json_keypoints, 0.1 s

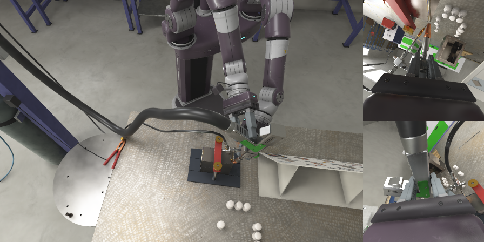R 606 -255 360, 89 -38 -25, -44 -58 -69, 38. L 621 -236 229, 50 -76 -42, 74 63 -24, 21. Base. Camera 804 -541 953, -48 21 -85, 45 89 -3
{"right": {"points": [499.6, -209.0, 389.2, 619.1, -238.3, 379.5, 593.5, -272.0, 339.7]}, "left": {"points": [560.3, -145.6, 279.5, 635.8, -223.5, 224.2, 605.3, -249.2, 234.1]}, "base": [0.0, 0.0, 0.000]}

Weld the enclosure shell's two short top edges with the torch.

{"right": {"points": [498.5, -209.2, 386.9, 616.0, -241.1, 374.3, 595.1, -269.4, 342.0]}, "left": {"points": [559.8, -145.7, 274.4, 627.4, -230.2, 221.5, 612.5, -242.7, 226.2]}, "base": [0.0, 0.0, -0.001]}
